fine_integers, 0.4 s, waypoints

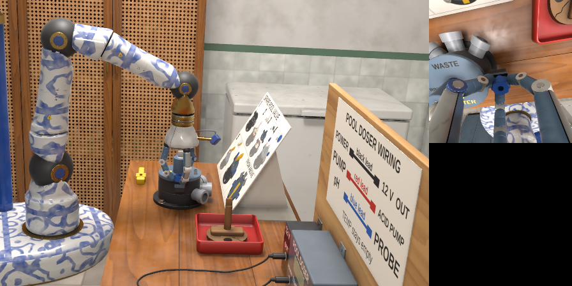R 387 -80 942, 0 1 -100, -84 -54 0, 24, tips 0 -21 146, 18 10 146, -18 9 146. Camera -86 -1486 1507, 36 88 -30, 93 -36 6
38715,-8011,94238,-27527,14972,147,2437,0,-2054,14603,1777,996,14620,-1766,861,14605

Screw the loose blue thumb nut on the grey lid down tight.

38827,-8110,94280,-22414,21969,177,2809,0,-2326,14620,1964,1141,14644,-2016,1019,14625
